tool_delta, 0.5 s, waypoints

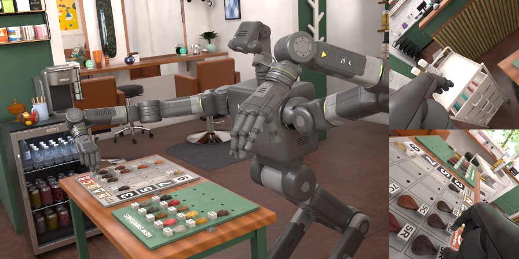R -429 539 1545, 5 99 -9, 53 -10 -84, 20, tips 15 22 124, 15 72 125, 7 43 74, -10 41 66, -22 40 58. L 112 281 890, 0 100 0, 85 0 53, 96, tips 15 12 123, 21 -106 124, 4 -106 125, -13 -107 122, -28 -104 102. Base. Camera 1430, -2 26 97, 100 8 0

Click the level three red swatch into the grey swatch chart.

R501499519500501500501t500499502i500500500m500500500r500499500l501499501 L500500500500500500500 B500500500
